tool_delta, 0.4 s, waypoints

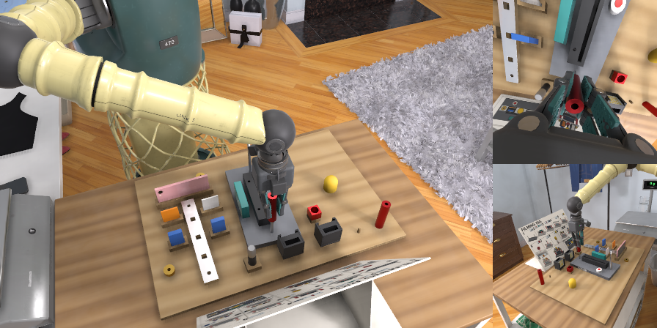R 29 749 573, 0 100 0, 97 0 24, 17. Base. Camera 894, -3 73 69, 100 4 0

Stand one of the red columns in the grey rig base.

R500500555499499499483 B500500500
